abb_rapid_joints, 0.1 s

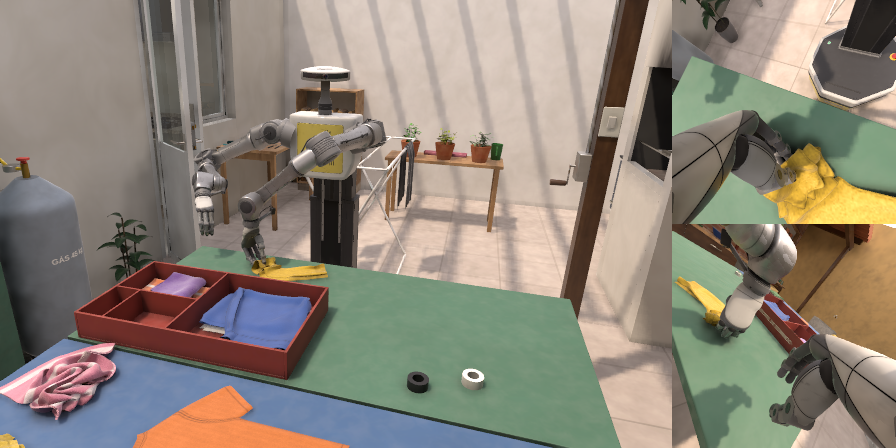R joints 2 66 -23 127 45 -38 18, 538 -330 902, 22 14 -97, 82 52 26, 40, tips 14 23 134, 25 79 135, 7 79 136, -11 79 131. L joints 96 7 -113 81 100 -51 -32, 582 -77 824, 31 53 -79, 39 68 62, 7, tips 16 -37 135, 25 -60 136, 7 -60 136, -11 -54 131. Torso joints 757. Base. Camera 2098 689 1595, -90 -28 -34, -30 95 2
T_ROB_R: MoveAbsJ [1.7,66.5,-23.0,127.1,44.5,-37.9,17.8], vmax, fine, tool0;
T_ROB_R: g_MoveTo 39.7;
T_ROB_R: Set_thumb [14.0,22.8,134.0];
T_ROB_R: Set_index [24.9,78.5,135.3];
T_ROB_R: Set_middle [6.5,78.9,135.5];
T_ROB_R: Set_ring [-11.2,79.5,131.5];
T_ROB_L: MoveAbsJ [95.5,7.1,-113.5,80.7,100.2,-50.6,-32.3], vmax, fine, tool0;
T_ROB_L: g_MoveTo 7.0;
T_ROB_L: Set_thumb [16.2,-36.9,134.8];
T_ROB_L: Set_index [24.9,-60.2,136.2];
T_ROB_L: Set_middle [6.6,-60.1,135.8];
T_ROB_L: Set_ring [-11.0,-54.0,131.1];
Set_torso [756.6];
Set_base [0.0,0.0,0.0];

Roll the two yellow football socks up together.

T_ROB_R: g_MoveTo 39.9;
T_ROB_R: Set_thumb [14.3,22.5,134.0];
T_ROB_R: Set_index [24.9,78.5,135.4];
T_ROB_R: Set_middle [6.6,78.9,135.5];
T_ROB_R: Set_ring [-11.3,80.0,131.5];
T_ROB_L: g_MoveTo 0.0;
T_ROB_L: Set_thumb [20.3,-67.2,122.8];
T_ROB_L: Set_index [21.5,-42.2,128.9];
T_ROB_L: Set_middle [5.6,-49.4,131.8];
T_ROB_L: Set_ring [-11.0,-53.6,131.0];
